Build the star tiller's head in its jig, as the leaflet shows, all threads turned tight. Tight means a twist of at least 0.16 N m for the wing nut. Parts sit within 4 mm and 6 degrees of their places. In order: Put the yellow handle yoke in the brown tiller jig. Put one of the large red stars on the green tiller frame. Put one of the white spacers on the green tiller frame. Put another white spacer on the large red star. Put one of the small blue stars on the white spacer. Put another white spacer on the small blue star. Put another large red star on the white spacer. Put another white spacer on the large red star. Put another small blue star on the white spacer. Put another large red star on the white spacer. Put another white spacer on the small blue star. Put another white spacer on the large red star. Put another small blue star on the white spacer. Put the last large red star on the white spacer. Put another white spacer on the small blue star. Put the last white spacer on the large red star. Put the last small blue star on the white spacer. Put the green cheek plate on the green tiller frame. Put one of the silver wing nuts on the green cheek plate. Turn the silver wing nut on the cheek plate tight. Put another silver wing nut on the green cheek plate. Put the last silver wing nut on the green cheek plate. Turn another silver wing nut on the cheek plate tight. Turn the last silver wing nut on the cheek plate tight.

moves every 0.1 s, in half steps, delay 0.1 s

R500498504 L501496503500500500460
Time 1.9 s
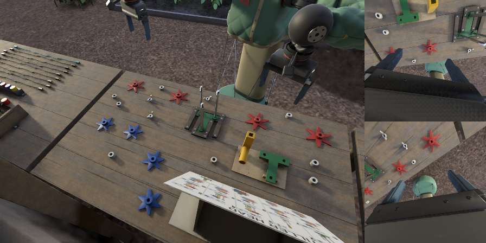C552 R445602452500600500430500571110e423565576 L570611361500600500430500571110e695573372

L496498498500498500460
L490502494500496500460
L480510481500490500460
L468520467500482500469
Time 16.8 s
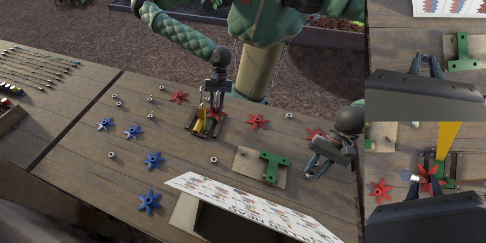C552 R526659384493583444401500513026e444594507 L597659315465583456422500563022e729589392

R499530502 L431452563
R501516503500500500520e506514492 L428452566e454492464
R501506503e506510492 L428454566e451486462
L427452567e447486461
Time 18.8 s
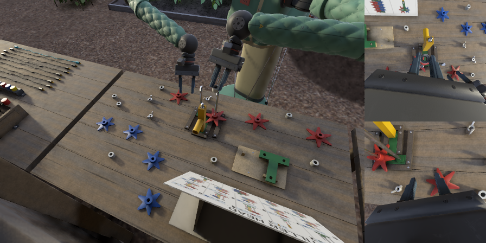C552 R489659420492583444401500514046e424590554 L518620384465583456422500562022e655571362

R413502559 L460498540
R414502558 L470500531
R422504553e494494573 L478504523
R432504546 L482506518e464506498
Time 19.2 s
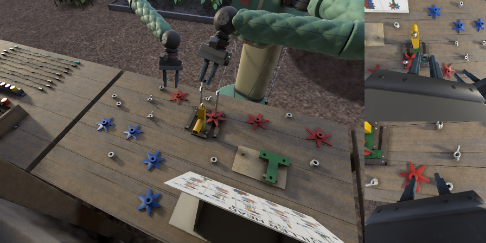C552 R470660432492583444401500514046e421589575 L511621391465583456422500563022e645571362

R446508536500502500500e498504547 L489508511e475502498
R458512528 L496508505
R477526519 L501510503
R491526507
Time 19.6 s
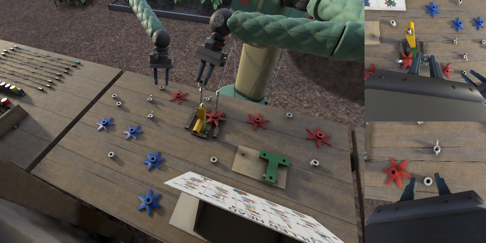C552 R460664439492583444401501515046e421590584 L509623392465583456422500562022e642571362

R499524502
R502516501
hold
hold
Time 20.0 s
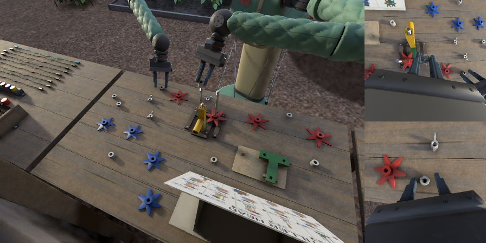C552 R460668439492583444401500515046e421593584 L509623392465583456422500563022e642571362

hold
hold
R503498499
R505498498
hold
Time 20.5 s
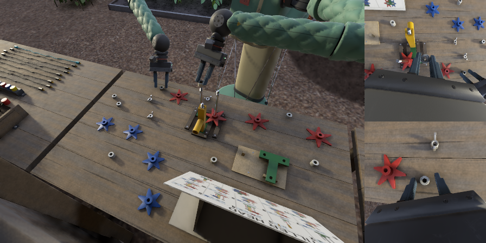C552 R460668438492583444401500515046e421593584 L509623392465583456422500563022e642571362

hold
hold
L504504502
L504514502
L504522502
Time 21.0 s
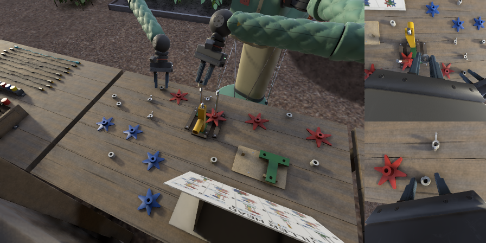C552 R460668438492583444401500515046e421593584 L509624392465583456422500563022e642572362

L502530501
L502550501
L502570501e486536498
L502588501e488540497
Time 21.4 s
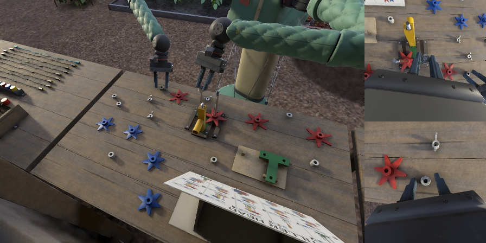C552 R460668438492583444401500515046e421593584 L509634392465583456422500563022e641578361

L502594501e486550498
L502594501e484554498
L501580503e483542499
L503564503
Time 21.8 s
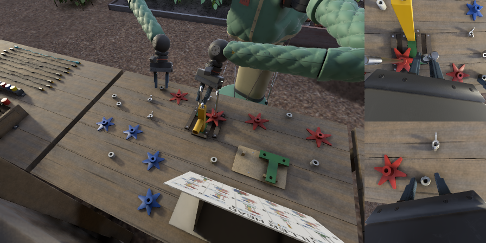C552 R460668438492583444401500515046e421593584 L509654391465583456422500563022e640587361

L502550501
L502528501
L504518502500500500524
L502506501
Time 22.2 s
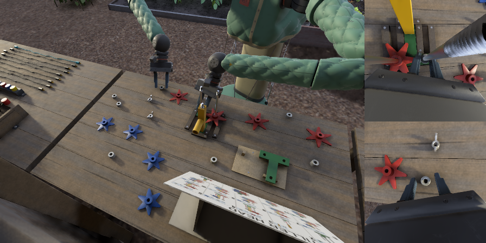C552 R460668438492583444401500515046e421593584 L509664392465583456422500563022e639592361

hold
hold
R502498501500500500460
R502500501500500500460 L503488503
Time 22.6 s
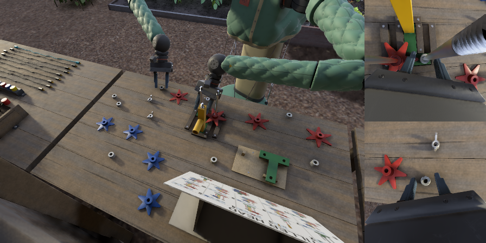C552 R460668438492583444401500515046e421593584 L509665392465583456422500563046e639592361

R504502502500500500460 L506478507
L517472522
R502498501499500502476 L531468536e504484500
L533452541
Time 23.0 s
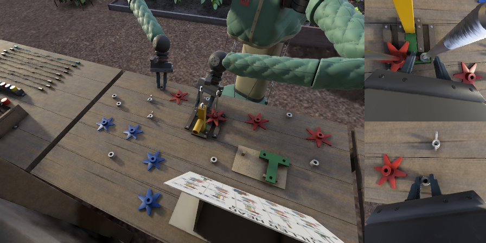C552 R461669438492583444401500515022e421593584 L512661395465583456422500563046e641589361

R502496501 L527436535
R502486501 L517418522
R505472498 L506398507e501454503
R521456487 L500392496e501448503
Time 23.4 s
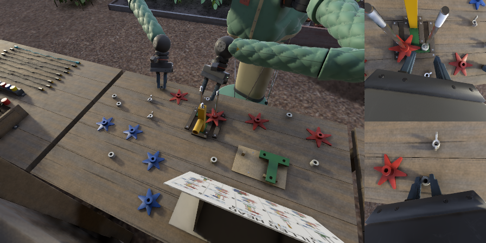C552 R461667438491582444401500515022e421592583 L516646401465583456422500563046e643581361

R537446474 L492398484e498456504
R554438457 L480414459e498462504
R566436445 L467430437
R571436443 L458454422
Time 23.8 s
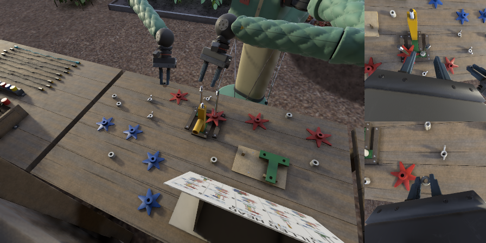C552 R470655431491583444401500515022e421587571 L513626394465583456422500563046e645572362

R574434442e512470408 L451472413
R570436444e516466409 L450488410e474502500
R571434443 L449494408e472504499
R572436445 L450496410e468506500
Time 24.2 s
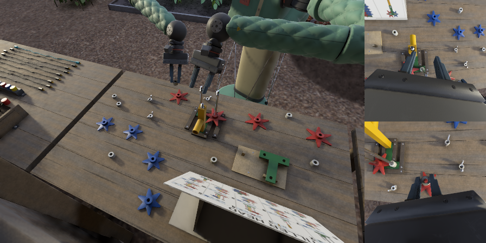C552 R485642418491583444401500515022e425578552 L502621375465583457422500563046e642571362

R572438445 L451498413e459512500
R573436443 L448498410e454510501
R571440443 L448502410
R573446443 L449508412
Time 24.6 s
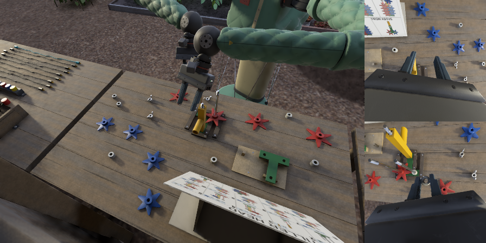C552 R501629405491583444401500515022e431571533 L491621354465583457422500562046e635572362

R574454442 L451514415e443520503
R570464444 L449522414e438518505
R564476450 L451530415
R553490461 L451540419
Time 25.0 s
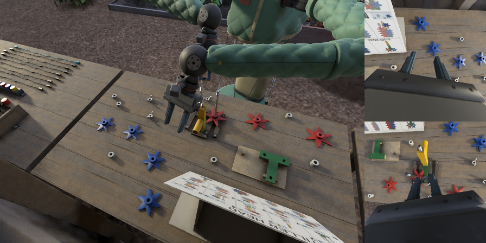C552 R517621392491583445401500515022e440566516 L480625334465583457422500563046e625576362

R541496469 L454544423
R531502478 L455552425e426536511
R522506488 L456554428
R513508495 L458556429
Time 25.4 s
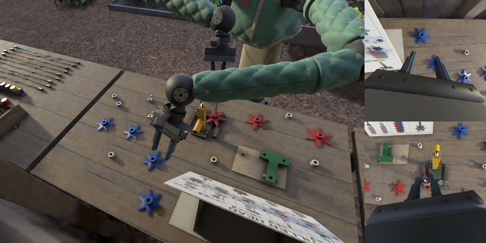C552 R525621385491583444401500515022e445566508 L470636316465583457422500563046e613582364

R505510498 L460558429
L464554435
R501500503 L468548446e416540526
L474544459
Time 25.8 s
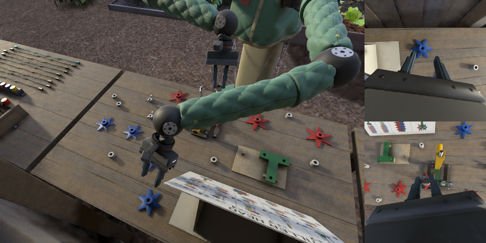C552 R526623384491583444401500515022e446567507 L462648301465583457422500563046e600589367

L480542470
L491548485
L496548494
L499548502
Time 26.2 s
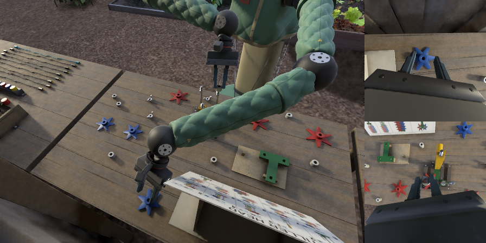C552 R526623384491583444401500515022e446567507 L459659294465583457422500563046e594596370

L501540503
L500528504
L500516504
hold
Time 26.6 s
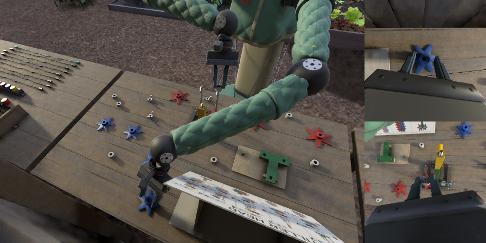C552 R526623384491583444401500515022e445567507 L458667294465583457422500563046e593600371

hold
hold
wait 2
R500496506
hold
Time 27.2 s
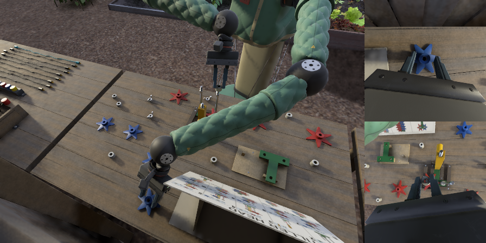C552 R526623384491583444401500515022e445567507 L458668294465583456422500563046e592600371

R498496504
hold
hold
R501504503
R501512503
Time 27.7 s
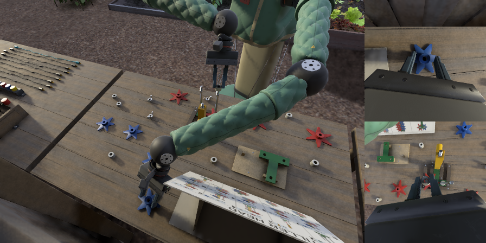C552 R526623384491583444401500515022e445567507 L458668294465583456422500563046e593600371

R500520504
R500528504 L501496503500500500460
R501544503 L501500503500500500460
R501562503 L501502503498500499460
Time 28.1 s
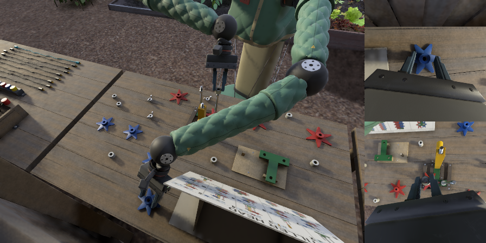C552 R526629384491583444401500515022e445571507 L458668294465583457422500563043e592600371

R501578503 L501500503498500499468
R501586503
R499582502
R498572504 L501496503
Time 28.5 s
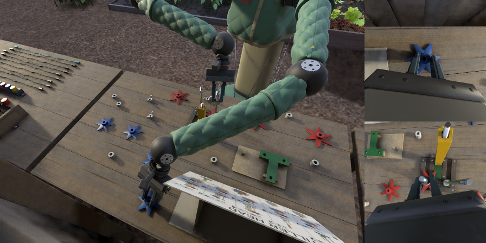C552 R526647384491583444401500515022e445582505 L458668294465583456422500563026e592600371

R500556504 L503488503
R500542504 L503474508
R501526503 L513454527
R501514503500500500525 L525442549
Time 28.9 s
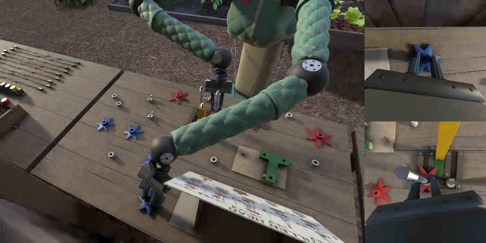C552 R526659384491583444401500515022e446589505 L459666295465583456422500563026e596598369

R501502503 L537438567e546474482
R500500504 L542440582e546474482
L544442587e547478485
R499496502 L545444590e548480487
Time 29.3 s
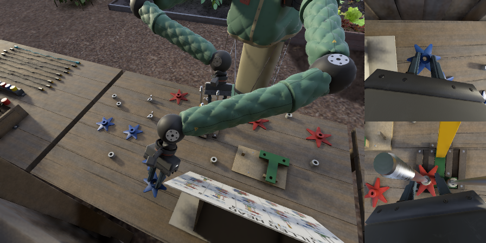C552 R526661385491583444401500515047e445589505 L467653310465582455422500562026e611590364

R500488504 L545444590e543480490
R501478509 L545442590e538478492
R504472528 L544444589e533486494
R505468545 L544442589e532482496
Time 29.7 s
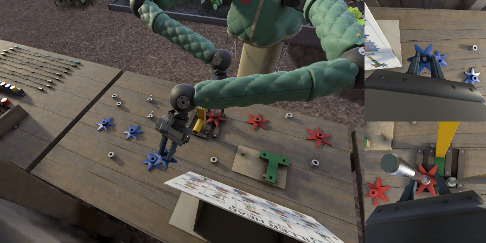C552 R526658386491583444401500515047e444587506 L477642329465582456422500563026e624584362

R493476555 L546444592e529480497
R472482553 L546442592e527480498
R441490543 L545444590503498499500e527484498
R415498534500502500500 L545446590e522486498
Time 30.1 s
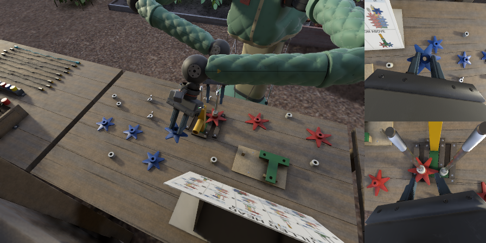C552 R522654396491582444401500515047e438585517 L486630348465582456422500562026e633578361

R402504529 L546450592e520486499
R401504526501502498500 L548458593e517484501
R398504527 L549466596e513490501
R399502526500502500500 L548476595e511494500
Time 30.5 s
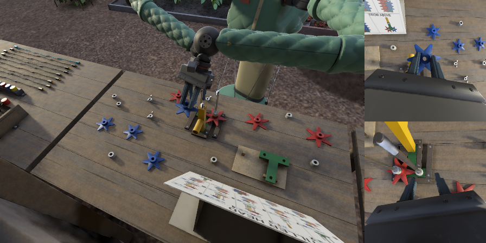C552 R501655402491583445401501516047e430584534 L497621368465583456421500562026e639574361

R399502526 L543488585e509498499
R396502527499504502500 L538496576e500502500
R398502527 L531502560e496504500
R401504526500502500500 L522504546
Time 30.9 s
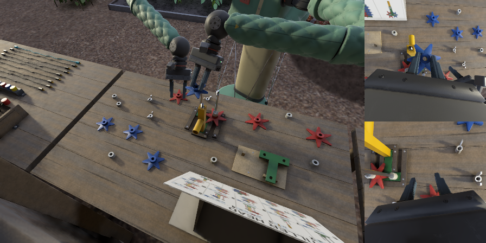C552 R478656407490583445402500518047e425583549 L506619385465583456421500562026e642573361

R401506526 L516506535
R398504527500502500500 L513508527
R400502528 L508510516
R398502527500502500500 L504510510
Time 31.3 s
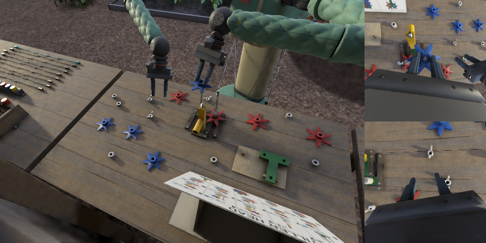C552 R455657413489583445402500519047e423584562 L509622391465583456421500562026e642574361

R401504526500504500500e496504531 L502506505
R398504527e497500529 Le494504500
R401502526
R401502526500502500500
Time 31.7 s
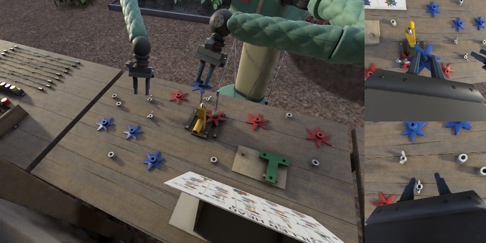C552 R433659418488583445402500521047e421584572 L509623392466583456421500562026e642574361

R399500526
R406504524499502502500
R416504522
R427504520500502500500
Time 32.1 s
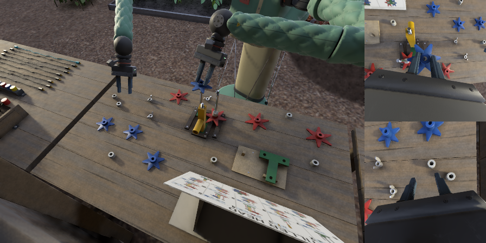C552 R411660423488583445402500522047e421585578 L509623392466583456421500562026e642574361

R442508515e500510494
R456514512
R478520506
R492528503
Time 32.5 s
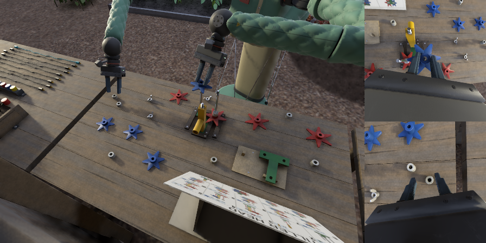C552 R399663426488583445403500523047e421587579 L509623392466583456421500562026e642574361

R500522500
R502514501
R502504501
hold
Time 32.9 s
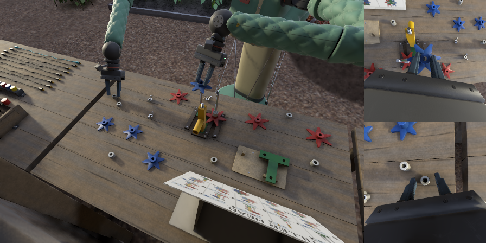C552 R399668426488583445403500523047e421589579 L509623392466583456421500562026e642574361

hold
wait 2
R504496500
R505496498
hold
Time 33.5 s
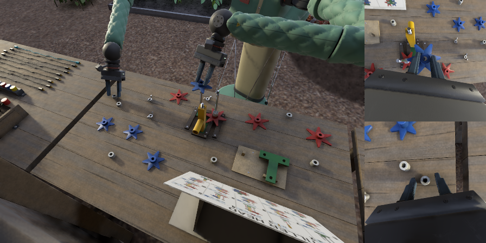C552 R399668426487583445403500523047e421589578 L509623392466583456421500562026e642574361

hold
hold
R504498502500502500460e501516487 L502504501
R504500502500502500460 L503510499
R504500502500500500460 L503518499
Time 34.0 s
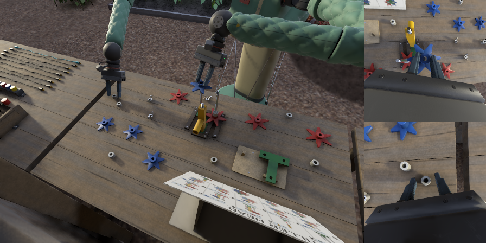C552 R399669426487583445403500524029e421590578 L509625392466583456421500562026e642575361

R502496501500500500471 L502526501
L502546501
R502496501 L502564501
R504486500 L502578501e490542498
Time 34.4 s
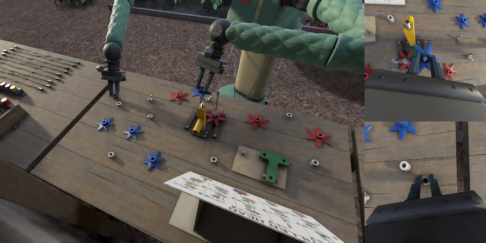C552 R399669426487583445403500524022e421590578 L509635392466583456421500562026e641581361

R510474497 L502588501e487542499
R529460492500498500500 L504580502
R554452485e501480477 L504568502
R579450476501496503500 L504554502
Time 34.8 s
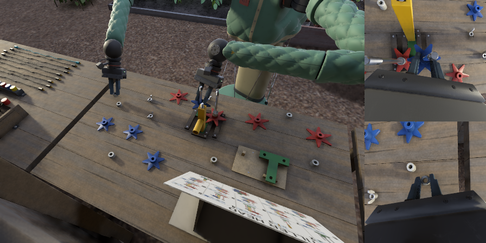C552 R405662424488583445403501523022e421587578 L509653391466583456421500562026e640589361

R596454470502496501500 L504542502
R603458469500494500500 L502528501
R599458469 L502514501500500500520
R603458469500496500500e504480452 L502504501
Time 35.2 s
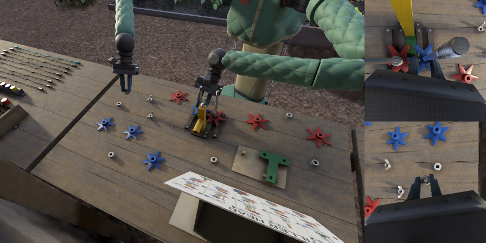C552 R426652417489583445402500519022e422582572 L509660392465583456422500562026e640593361

R600460472501494498500 L502500501
R601458470
R602458468500496500500 L502496501
R599460469500494500500 L503488503
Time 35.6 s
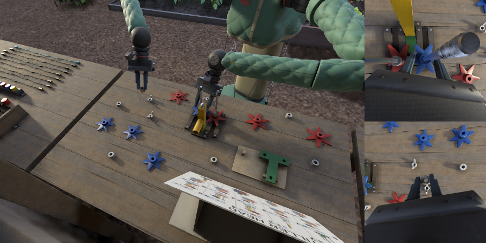C552 R448644411491583445401500516022e423577562 L509660391465583456421500562046e640593361

R600458472500494500500 L506478507
R600456472500496500500e514478434 L515472521e499490497
R601456470500496500500e517476431 L529470536e502486501
R601458470500494500500e521478428 L545474538498504499500
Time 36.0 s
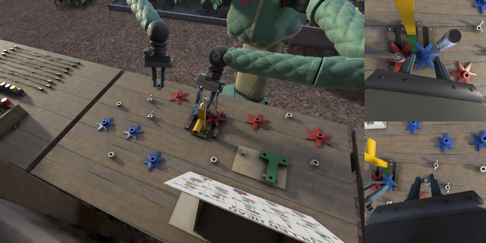C552 R470635404493583445401500513022e426571550 L512655395465583456421500562046e641590361

R600458472 L557482530500508500500
R598458471498496499500 L575488513500516500500
R598458471498494499500 L590492498500524500500
R590462474 L598496488500526500500e640494518
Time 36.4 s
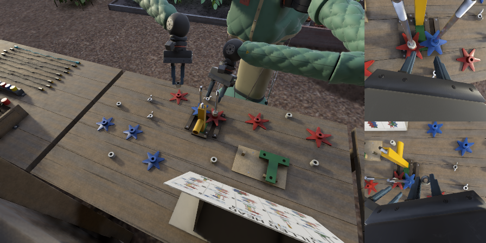C552 R491627397495583444400500509022e431566536 L528653398460583460429500571046e661590362

R578466478500496500500 L599498486500528500500
R563474483 L599498486500528500500
R548484487 L598502488501524498500
R536490491500498500500 L599502486501520498500
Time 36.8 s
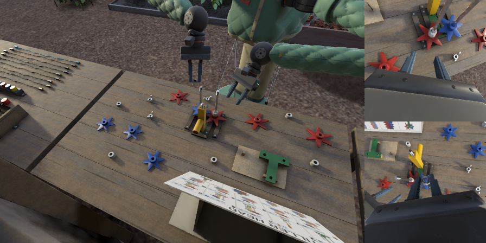C552 R506622392496583444400500507022e436562526 L550653395453583469445500583046e693589371

R526496495 L597504486500518500500
R516504498 L599506484500514500500
R508508501 L599508484500510500500
L600508483500506500500
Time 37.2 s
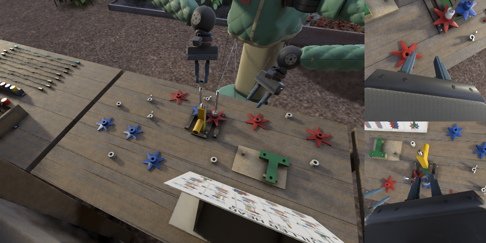C552 R510623391496583444400500507022e437563523 L572655391450583474454500589046e723589387

R501500503 L597510484500504500500
L596512483e591502589
L593512484e583506588
L584512485
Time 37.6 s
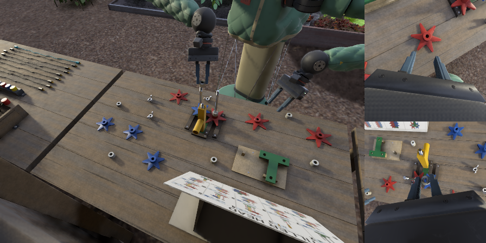C552 R510623391496583444400500507022e437563523 L594658387449583475456500590046e745589408

L572514488
L558516491
L542518493
L523524496
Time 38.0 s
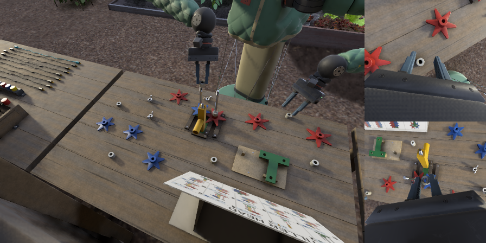C552 R510623391496583444400500507022e437563523 L607662384449583475456500590046e755588422

L509528499
L502524501
L501514503
L500504504
